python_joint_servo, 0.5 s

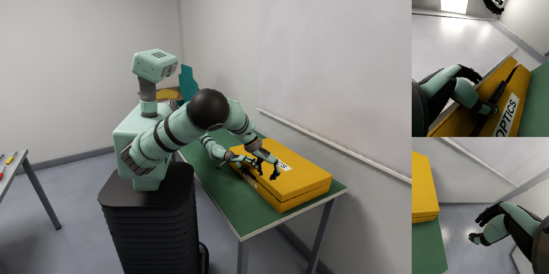R joints 133 54 -120 120 -124 81 -84, 472 -150 1064, 0 0 -100, 88 -48 0, 26, tips 13 20 104, 18 58 105, 4 59 105. L joints 23 52 -54 120 -40 -40 106, 464 110 895, 67 -35 -65, -57 31 -76, 65, tips 15 0 104, 18 -77 105, 4 -78 105. Torso joints 261. Base. Camera 290 -789 1556, -5 89 -46, 100 3 -4
right.servo_j([2.324, 0.948, -2.089, 2.100, -2.156, 1.411, -1.467])
right.gripper.move(0.026)
right.move_thumb(0.013, 0.020, 0.104)
right.move_index(0.018, 0.058, 0.105)
right.move_middle(0.004, 0.059, 0.105)
left.servo_j([0.400, 0.905, -0.939, 2.086, -0.698, -0.694, 1.844])
left.gripper.move(0.065)
left.move_thumb(0.015, 0.000, 0.104)
left.move_index(0.018, -0.077, 0.105)
left.move_middle(0.004, -0.078, 0.105)
torso.move(0.261)
base.move(0.000, 0.000, 0.000)

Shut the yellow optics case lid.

right.servo_j([2.322, 0.945, -2.089, 2.095, -2.155, 1.410, -1.470])
right.gripper.move(0.027)
right.move_thumb(0.012, 0.019, 0.105)
right.move_index(0.018, 0.059, 0.106)
right.move_middle(0.003, 0.059, 0.105)
left.servo_j([0.402, 0.897, -0.947, 2.031, -0.789, -0.642, 1.902])
left.gripper.move(0.049)
left.move_thumb(0.005, -0.009, 0.104)
